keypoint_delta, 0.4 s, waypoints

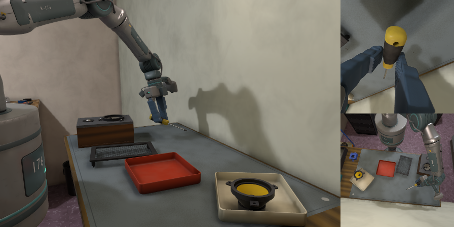R -33 250 1147, 22 96 -14, 57 -1 82, 29. Base. Camera 1140, 0 19 98, 100 2 0

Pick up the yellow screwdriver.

R488418442447508586419507535 B500500500
